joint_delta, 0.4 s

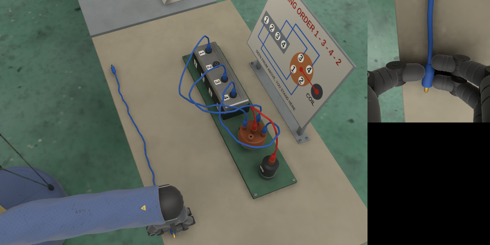R joints -62 20 67 82 -72 -25 82, -229 -859 1, 0 -3 -100, 37 -93 3, 8, tips 0 -17 157, 15 12 159, -15 15 159. Torso joints 930. Base. Camera -581 -921 1251, 52 2 -85, 3 -100 -1

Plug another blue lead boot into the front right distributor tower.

R492495521514487519515492t500516492i500487494m500486493 B500500500
